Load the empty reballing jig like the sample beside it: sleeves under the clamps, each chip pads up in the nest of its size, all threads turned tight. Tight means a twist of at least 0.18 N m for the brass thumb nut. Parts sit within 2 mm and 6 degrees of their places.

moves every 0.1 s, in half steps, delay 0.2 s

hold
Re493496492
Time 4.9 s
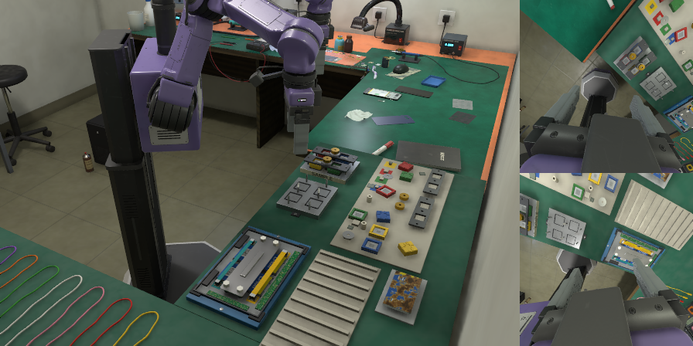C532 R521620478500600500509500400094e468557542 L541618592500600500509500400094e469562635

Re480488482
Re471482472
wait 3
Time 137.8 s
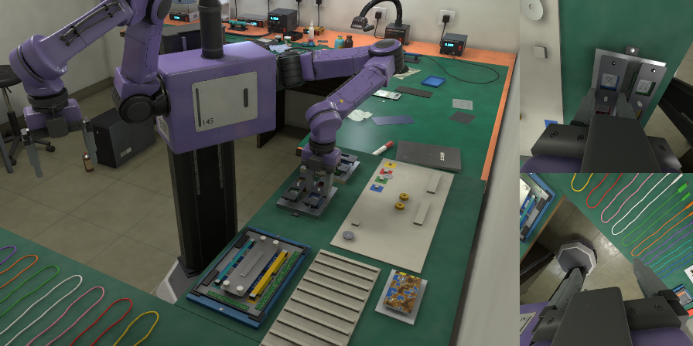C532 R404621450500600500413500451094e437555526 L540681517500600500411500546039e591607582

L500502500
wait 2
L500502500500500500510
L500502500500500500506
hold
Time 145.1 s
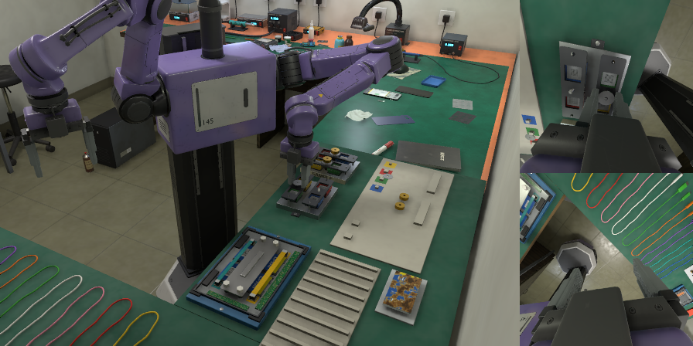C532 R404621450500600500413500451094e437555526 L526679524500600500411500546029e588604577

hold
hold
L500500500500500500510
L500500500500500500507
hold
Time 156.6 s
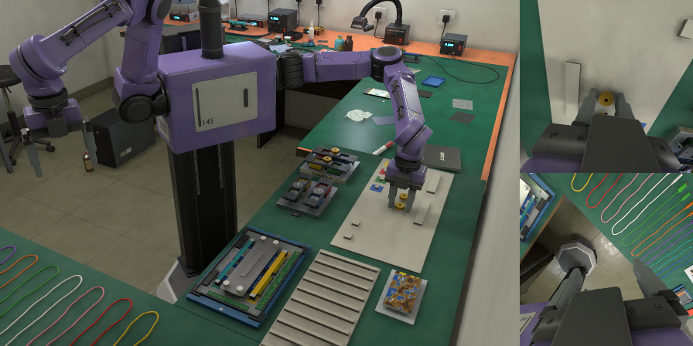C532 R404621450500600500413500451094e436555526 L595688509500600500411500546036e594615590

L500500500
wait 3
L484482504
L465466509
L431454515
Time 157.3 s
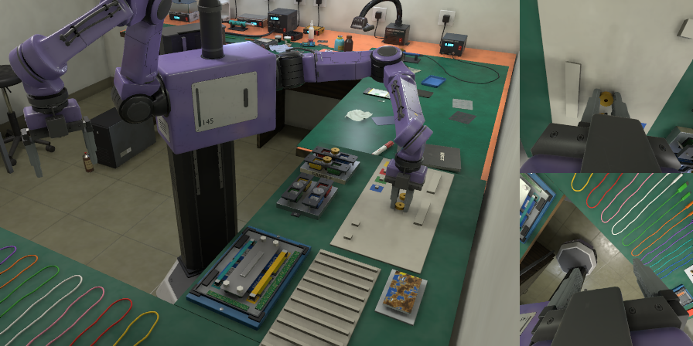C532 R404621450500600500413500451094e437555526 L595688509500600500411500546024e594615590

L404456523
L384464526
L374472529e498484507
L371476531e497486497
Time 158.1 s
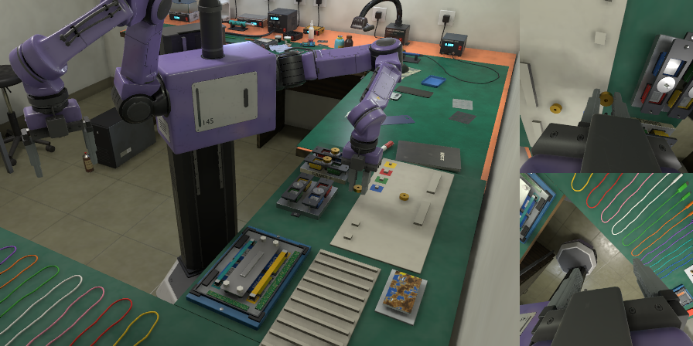C532 R404621450500600500413500451094e437555526 L564678515500600500411500545024e593610593

L369480531e486470456
L372482530
L380488527
L399500522
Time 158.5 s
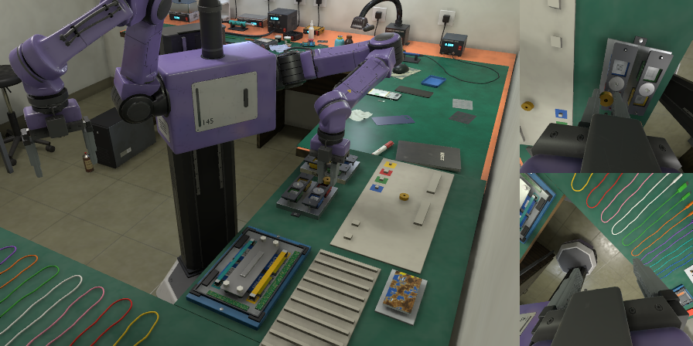C532 R404621450500600500413500451094e437555526 L543675520500600500411500545024e591604588

L425512517
L455514510
hold
hold
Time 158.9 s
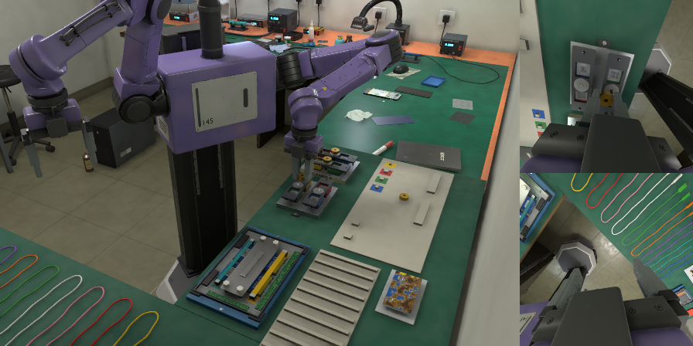C532 R403621450500600500413500451094e437555526 L528675524500600500411500546024e588600580

hold
hold
L498504501
L498510501
L501514502
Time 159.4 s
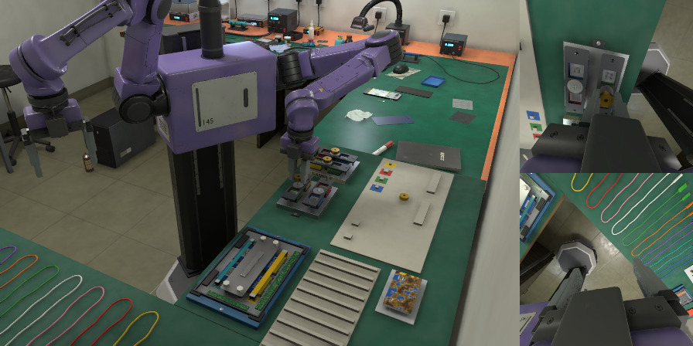C532 R404621450500600500413500451094e437555526 L526675524500600500411500545024e587600578

L500516500
L500514500
L500510500
L500506500
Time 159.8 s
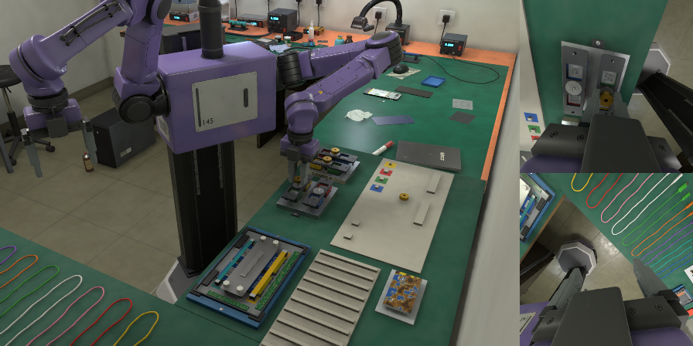C532 R404621450500600500413500451094e437555526 L526678524500600500411500546024e587600577

L498502501500500500490
hold
hold
hold
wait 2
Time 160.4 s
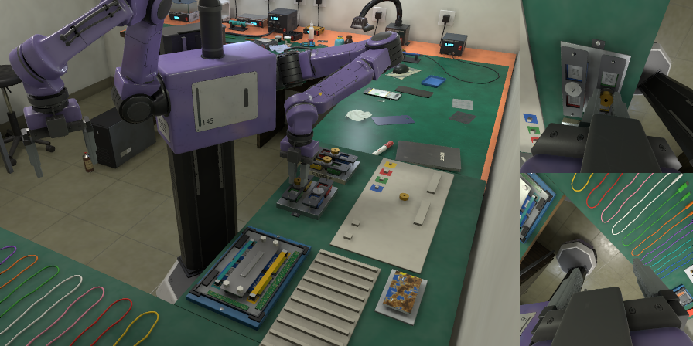C532 R404621450500600500413500451094e437555526 L526678524500600500411500546023e587601577

L498502501500546500500e506522500
L498502501500590500500
L498502501500628500500e514542503
L498502501500642500500
L498502501500648500500e511542502
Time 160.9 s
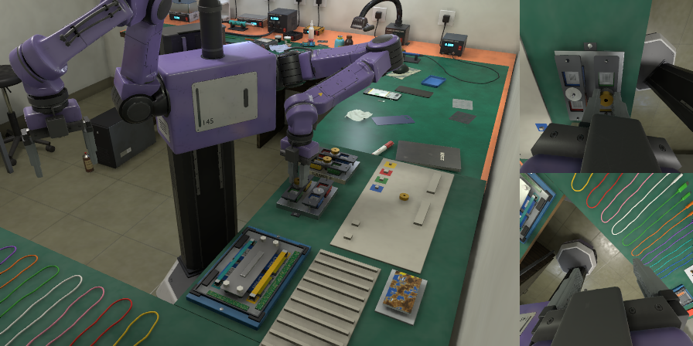C532 R404621450500600500413500451094e437555526 L526678524500600500426500567023e588603577

L498502501500648500500
L498502501500650500500e510540503
L500502500500650500500
L500502500500650500500e504542499
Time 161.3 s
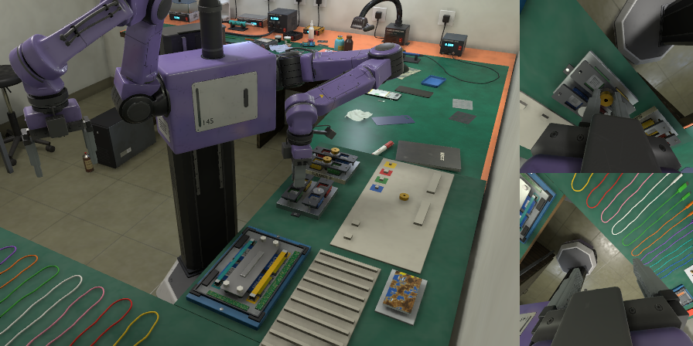C532 R404620450500600500413500451094e436555526 L526678524500600500496500600023e590609577

L500502500502648499500
L500502500500648500500e501542497
L500502500500650500500
L500502500500650500500e503542501
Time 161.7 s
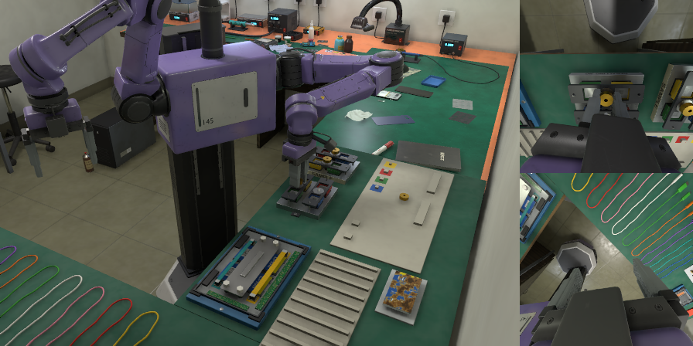C532 R404620450500600500413500451094e436554526 L526678524500600500570500572023e591614577

L500502500500650500500
L498502501500650500500
L498502501500650500500e500536500
L497502499500650500500
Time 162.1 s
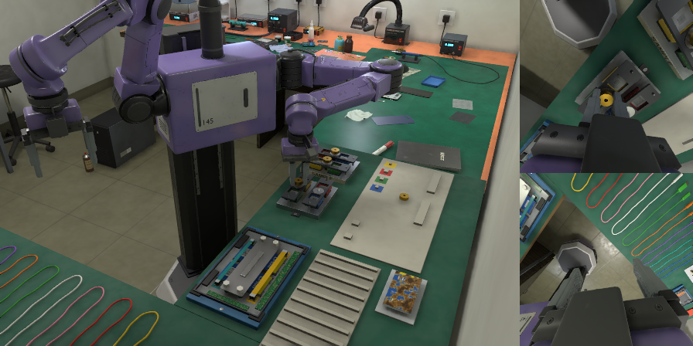C532 R404621450500600500413500451094e437555526 L526678524500600500600500499023e591620578

L497502499500648500500e497542497
L497502499500648500500
L497500499500642500500
L498500501500604500500e499532503
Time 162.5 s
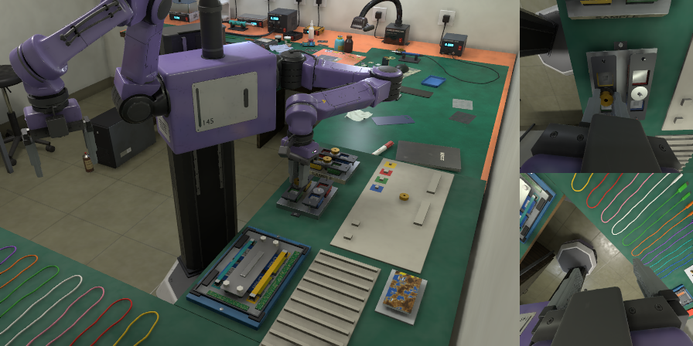C532 R404620450500600500413500451094e436555526 L526678524500600500568500427023e591625577

L498500501500562500500
hold
hold
hold
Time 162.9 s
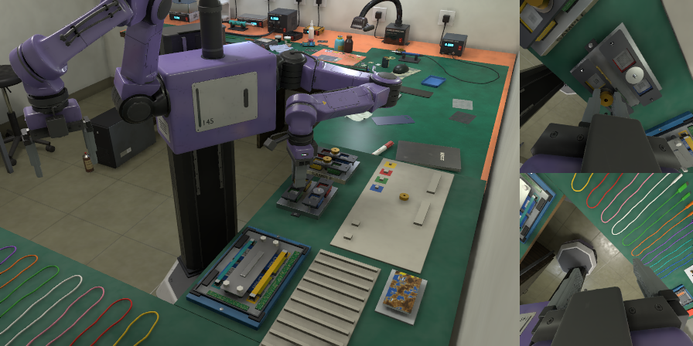C532 R404620450500600500413500451094e436555526 L526679524500600500521500402023e591630578

hold
L498500501500500500510
L498500501500500500508
hold
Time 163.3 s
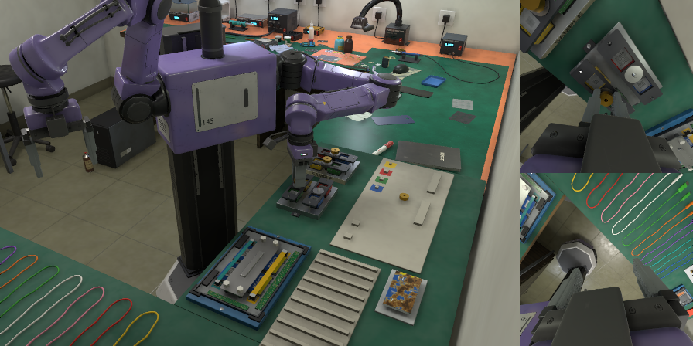C532 R404621450500600500413500451094e436555526 L526679524500600500518500402028e591631578

hold
L500500500500476500500
L500500500500432500500
L500500500500390500500
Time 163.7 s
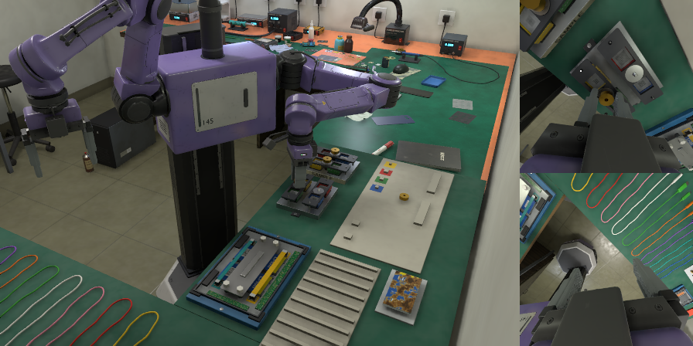C532 R404621450500600500413500451094e436555526 L526679524500600500519500402031e591631577

L500500500500366500500e505466502
L500500500500356500500
L500500500500354500500e503470501
L500500500500352500500
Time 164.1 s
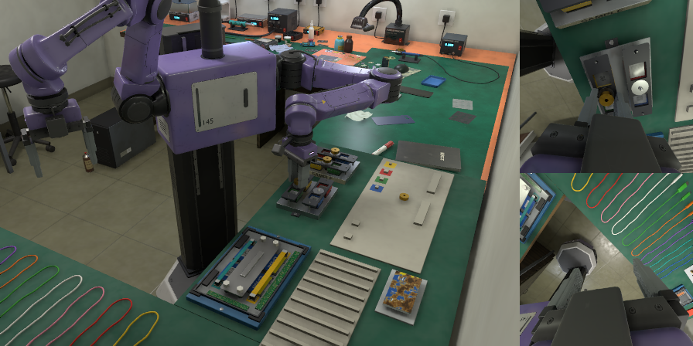C532 R403621450500600500413500451094e436555526 L526679524500600500568500427031e591627577

L500500500498352501500e497468499
L500500500500352500500
L500498500500352500500e497468499
L500500500500352500500
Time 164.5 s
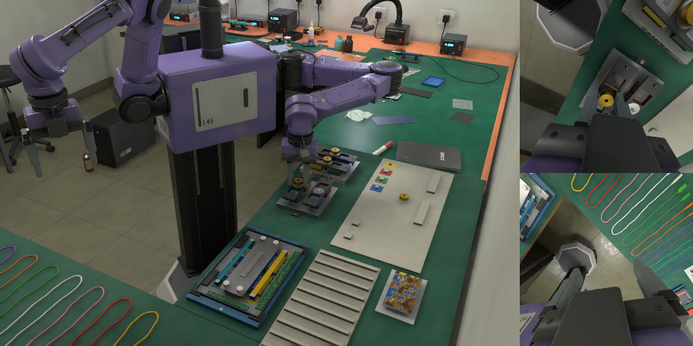C532 R404620450500600500413500451094e437554526 L526679524500600500600500499031e591621577

L500500500500352500500
L500498500500352500500e496466500
L500498500500350500500
L500500500500350500500e496470500
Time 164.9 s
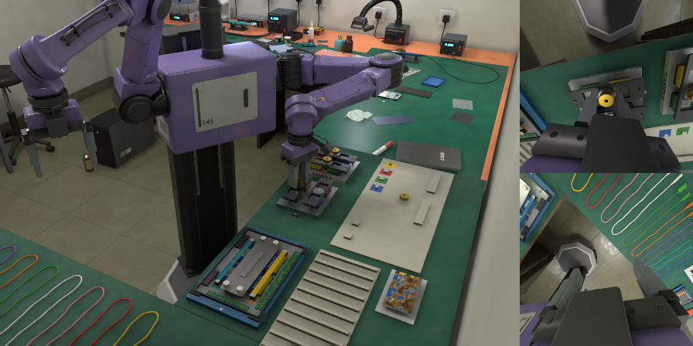C532 R404621450500600500413500451094e437555526 L526679524500600500570500572031e591616577

L500500500500352500500
L500500500500352500500e493466498
L500500500500352500500
L500500500500352500500e491462499
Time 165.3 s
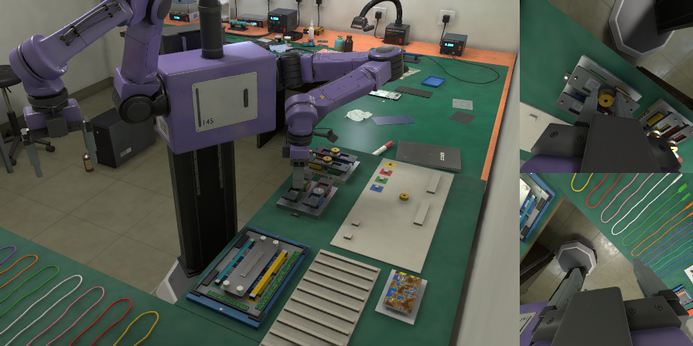C532 R404620450500600500413500451094e436555526 L526679524500600500496500600031e590610577

L500500500500352500500
L500498500500352500500e489462500
L500498500500352500500
L500500500500352500500e487462499
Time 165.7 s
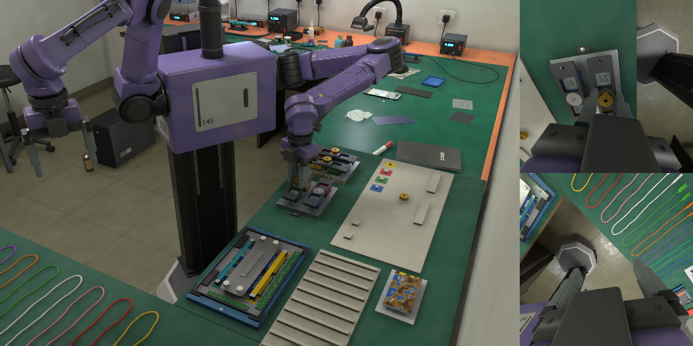C532 R404621450500600500413500451094e437555526 L526679524500600500424500566031e588604577

L500500500500352500500
L500500500500352500500e482458498
L500500500500352500500
L500500500500350500500e478456498
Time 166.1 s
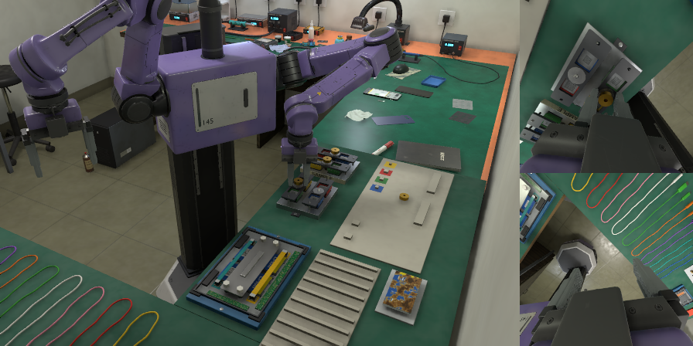C532 R404621450500600500413500451094e437555526 L526679524500600500400500490031e586598577

L500500500500350500500
L500498500500376500500e481462501
L500498500500420500500
hold
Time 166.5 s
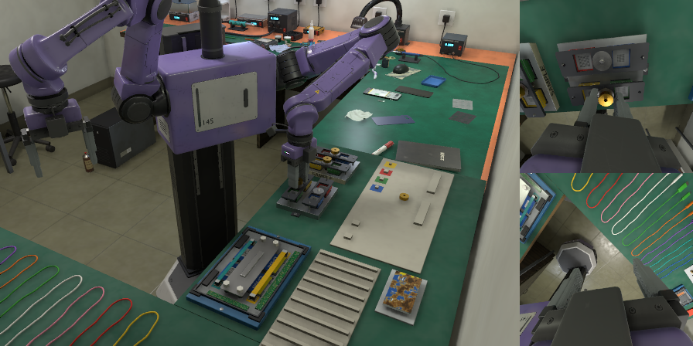C532 R404621450500600500413500451094e436555526 L526679524500600500439500421031e582590576

L500500500500486500500
hold
hold
hold
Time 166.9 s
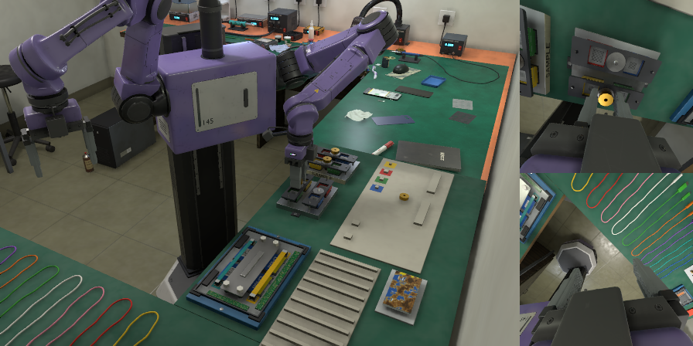C532 R404620450500600500413500451094e436555526 L526679524500600500461500408031e581587576

L500500500500500500485
hold
L500500500
hold
L500500500500508500500
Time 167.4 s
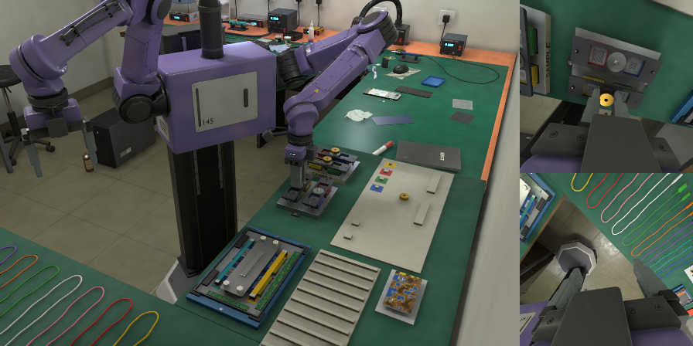C532 R404620450500600500413500451094e437555526 L526679524500600500461500408024e581587576

L500500500500546500490
L500500500500590500500e520532503
L500500500500624500500
L500500500500642500500e527550505
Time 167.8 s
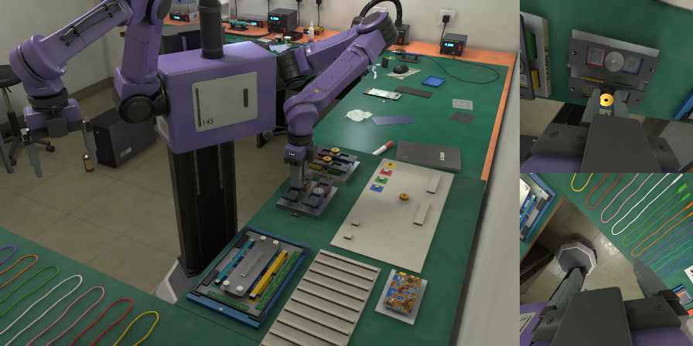C532 R404621450500600500413500451094e436555526 L526679524500600500451500413023e581587576

L500500500500646500500
L500500500501648502500e522550502
L499500498501648502500
L497500499500650500500e520548501
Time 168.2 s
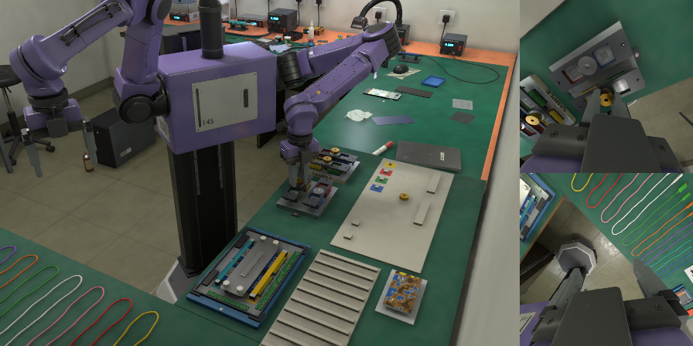C532 R404621450500600500413500451094e436555526 L526679524500600500405500470023e585594577

L497500499500650500500
L497500499500650500500e515546501
L497500499500648500500
L497500499500648500500e511542500
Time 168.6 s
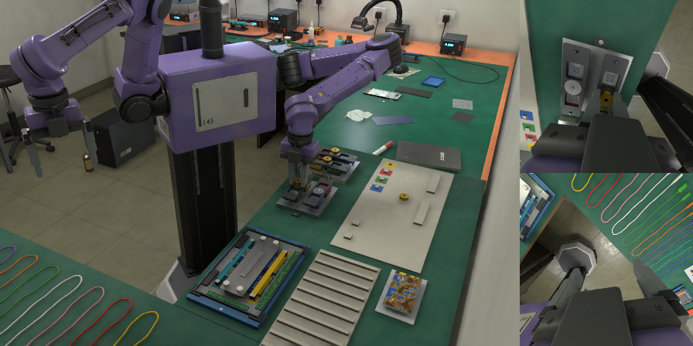C532 R404620450500600500413500451094e436555526 L526679524500600500413500549023e587601577

L497498499500648500500
L497498499500648500500e510538503
L498498501500650500500
L498498501500650500500e504540499
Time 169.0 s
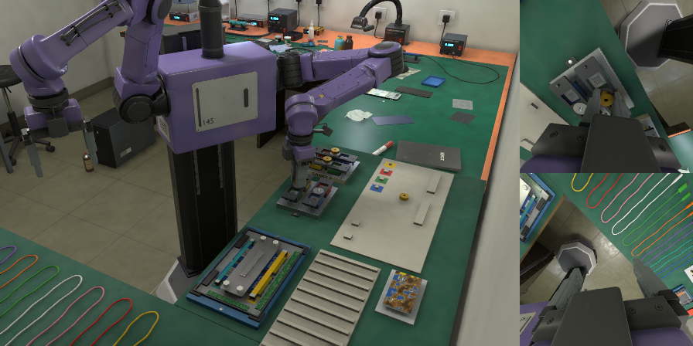C532 R404621450500600500413500451094e436555526 L527679524500600500476500597023e589607577

L498498501500650500500
L498498501500648500500e504540500
L498498501500648500500
L498498501500648500500e502538499
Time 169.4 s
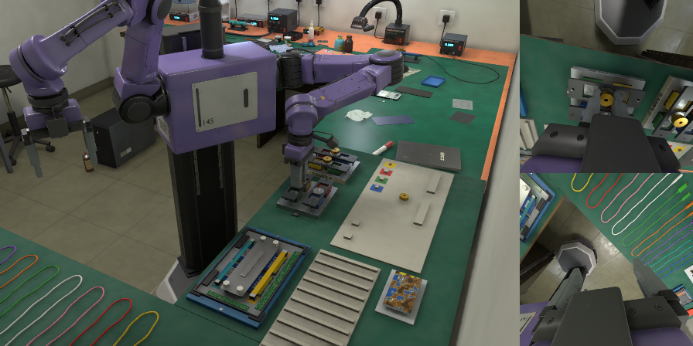C532 R404621450500600500413500451094e436555526 L526679524500600500554500584023e590613577

L498498501500650500500
L498498501500650500500e501538497
L498498501500650500500
L498498501500648500500
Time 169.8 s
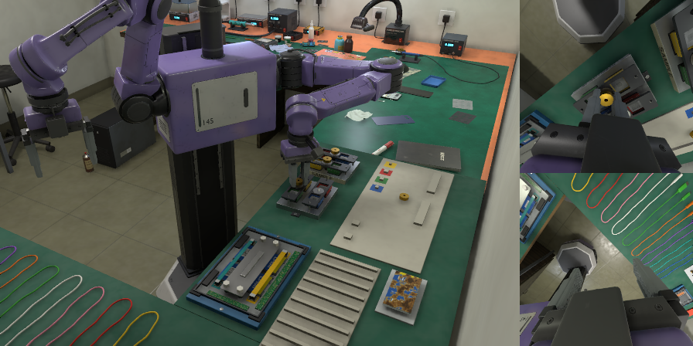C532 R404621450500600500413500451094e436554526 L526679524500600500598500518023e591619578

L498498501500648500500e497534497
L498498501500648500500
L498498501500650500500e498542501
L500498500500642500500
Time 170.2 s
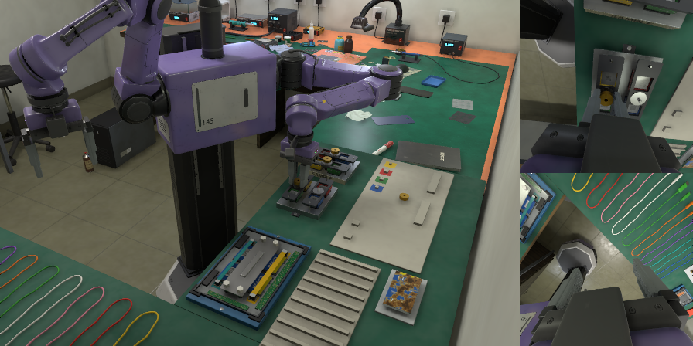C532 R404621450500600500413500451094e436555526 L526679524500600500581500441023e591624578

L500498500500604500500
L500498500500560500500
hold
hold
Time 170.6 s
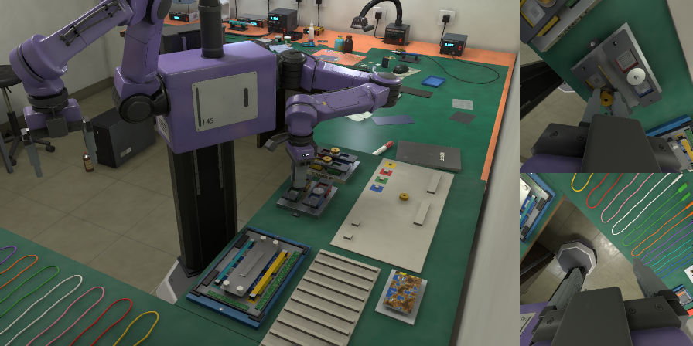C532 R404620450500600500413500451094e437554526 L526679524500600500523500403023e591630578

hold
hold
L500498500500500500510
L500498500500500500508
hold
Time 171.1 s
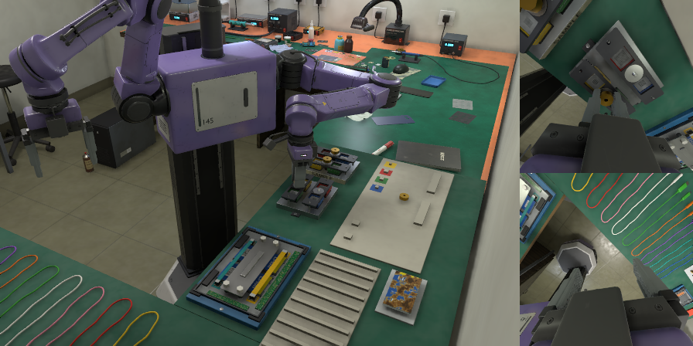C532 R404621450500600500413500451094e437554526 L526679524500600500517500401023e591631578

hold
L501500502500474500500
L500500500500432500500e502484499
L500500500500390500500
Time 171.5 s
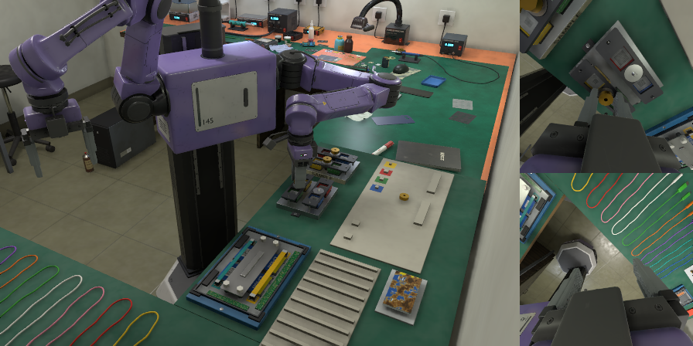C532 R404621450500600500413500451094e437554526 L526679524500600500517500401031e591631578

L500500500500366500500e502470499
L500498500500356500500
L498498501500352500500e502466499
L500500500500352500500
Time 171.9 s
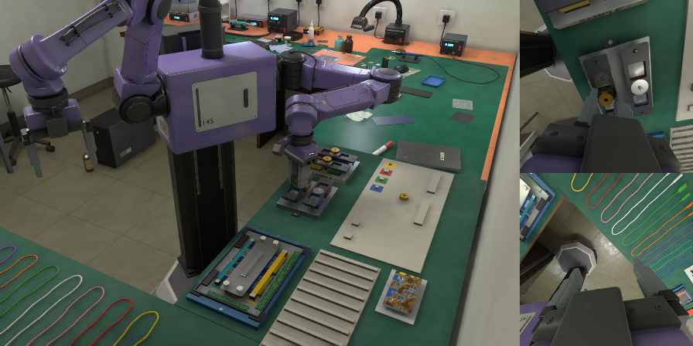C532 R404621450500600500413500451094e436555526 L526679524500600500567500426031e591627578

L500500500500352500500e500466500
L500500500500352500500
L500500500500350500500e497470497
L499500503500350500500
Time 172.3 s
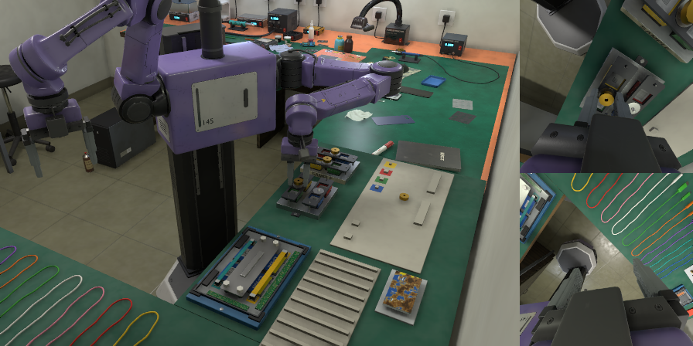C532 R404621450500600500413500451094e437555526 L526679524500600500600500497031e591622577

L501500502500350500500
L500500500500352500500e495464498
L500498500500352500500
L500498500500352500500e492468496
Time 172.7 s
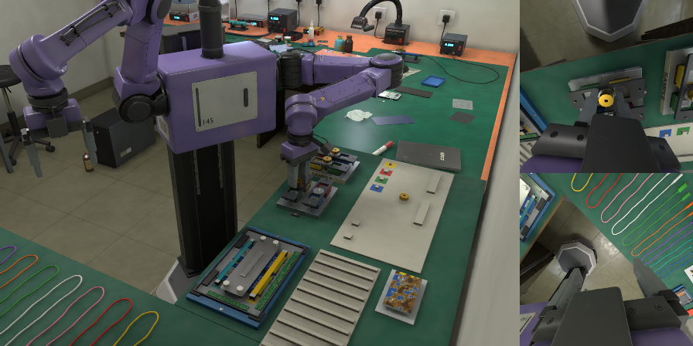C532 R404621450500600500413500451094e437554526 L526679524500600500570500571031e591616577

L500498500500352500500
L500500500500352500500e493466498
L500500500500352500500
L500500500500350500500e491464499
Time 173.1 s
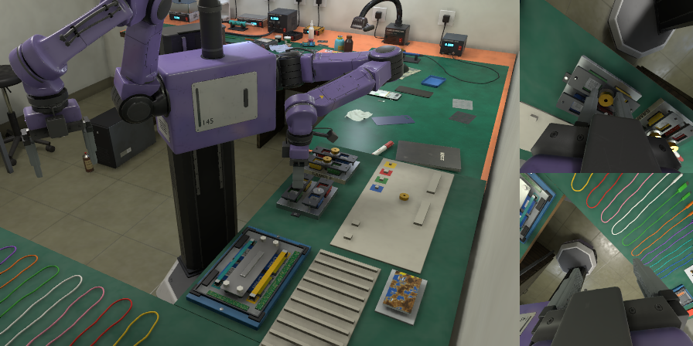C532 R404621450500600500413500451094e437555526 L526679524500600500497500600031e590610577

L500500500500350500500
L500500500500350500500e489462498
L500498500500352500500
L500498500500352500500e487460499
